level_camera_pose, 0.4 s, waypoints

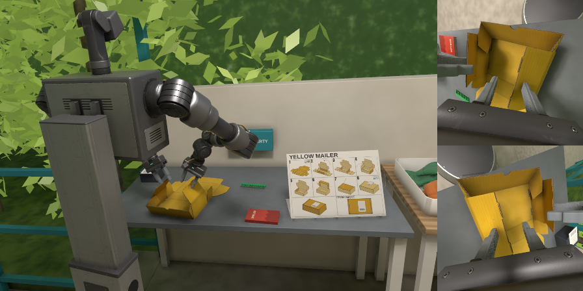R -204 694 1487, -43 89 16, -83 -46 32, 50. L -323 693 1534, 42 89 -17, -83 45 32, 50. Base. Camera 1624, -2 33 95, 100 8 0
R449673622457589516417454532050 L419673633542589483417545532050 B500500500

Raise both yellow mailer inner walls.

R458664623481598506403480515090 L418664633523597490421524556090
